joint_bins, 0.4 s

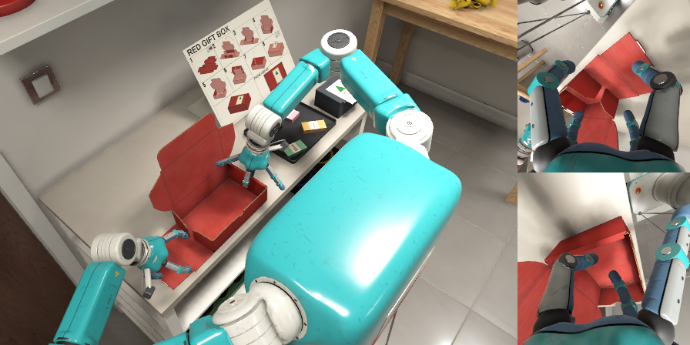R joints 87 49 -83 123 81 -71 -19, 376 -97 980, 13 15 -98, -39 92 9, 26, tips 0 -20 123, 97 0 108, 0 20 123, -96 0 109. L joints 44 71 -46 124 -83 65 145, 366 207 970, 0 -52 -85, -1 85 -52, 101, tips 0 57 123, 57 0 123, 0 -57 123, -57 0 123. Torso joints 482. Base. Camera -148 447 1901, 43 -48 -76, -76 -65 -2

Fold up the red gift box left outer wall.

139 103 128 95 157 111 69 52 128 128 128 128 128 128 128 128 128 128 128 128 128 128 128 128 128 128 128 204 128 128 128 128 128 128 128 128 128 128 128 128 128 128 128 128
